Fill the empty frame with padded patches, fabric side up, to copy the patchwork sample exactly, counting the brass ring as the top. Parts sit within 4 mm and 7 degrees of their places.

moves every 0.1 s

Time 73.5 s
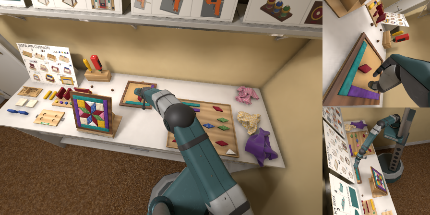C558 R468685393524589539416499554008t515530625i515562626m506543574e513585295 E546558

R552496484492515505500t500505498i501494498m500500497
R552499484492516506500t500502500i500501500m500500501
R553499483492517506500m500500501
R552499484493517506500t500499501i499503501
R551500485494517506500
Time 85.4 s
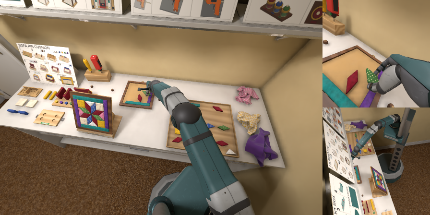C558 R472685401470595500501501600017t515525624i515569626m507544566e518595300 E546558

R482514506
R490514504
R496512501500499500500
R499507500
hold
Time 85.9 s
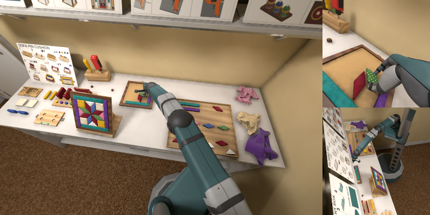C558 R465692403470595499498501600017t515525624i515569626m507544566e516606301 E546558

hold
R500504500501501501500
R500509500
R500510499
R500507499
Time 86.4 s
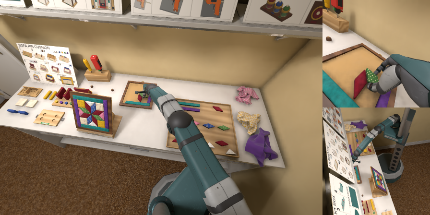C558 R465695403469595500499500600017t515525624i515569626m507544566e516608301 E546558

R500504499
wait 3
Rt500503499i500497499
Rt500501500i500499500
Rt500498500i500502500
Rt500496500i500504500
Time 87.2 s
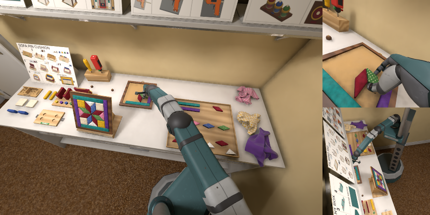C558 R465696403469595500499500600019t515523625i515571626m507544566e516609301 E546558

Rt500495500i500505500
Ri500503500m500500502
Rt500498500m500500505
Rm500500506
Rm500500505
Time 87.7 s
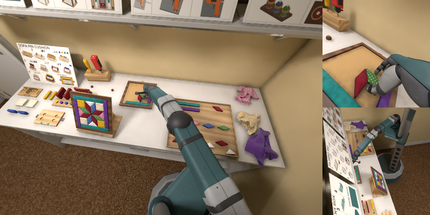C558 R465696403469595500499500600025t515519624i515575626m507543572e516609301 E546558

hold
hold
R500492500t500493500i500507500m500500501
R501484499
R506477494500501500500
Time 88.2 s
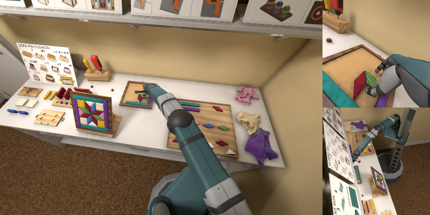C558 R465692402469595500499500600034t515513624i515581626m507543574e516606301 E546558

R513476488499502501500
R524479479499504501500
R533486470500505502500
R538493464500506502500
R540498462499506502500
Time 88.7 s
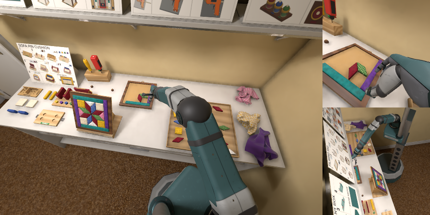C558 R481684388465594503508499600035t515512624i515581626m507543574e521579296 E546558

R540500462499507502500
R541500462500507503500
R541500462500507502500
R541501462499508502500
R541502462499508502500
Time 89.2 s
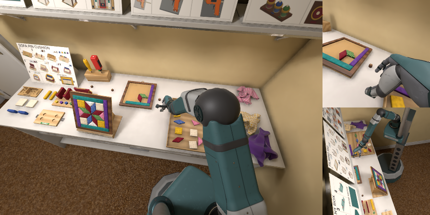C558 R503684367462592509522500598035t515512624i515581626m507543574e530563290 E546558

R541501462500508502500
R541501462500509502500
R542501462500509502500
R541501463500510502500
R540502464501510502500
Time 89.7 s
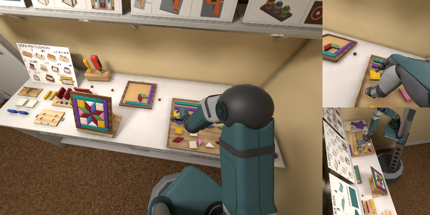C558 R522684349460590516537500593035t515512624i515581626m507543574e540554285 E546558

R537504466501510502500
R534506469500509502500
R528510474500508501500
R523513480500506501500
R516516487500505501500
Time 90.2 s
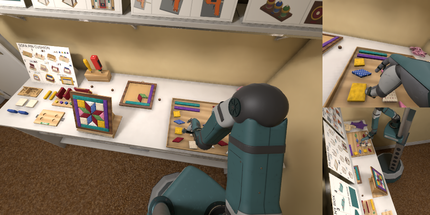C558 R539688333460588524552500586035t515512624i515581626m507543574e548555286 E546558

R509516493
R504510497
R502503499
R501500499500500500500
hold
R500501500
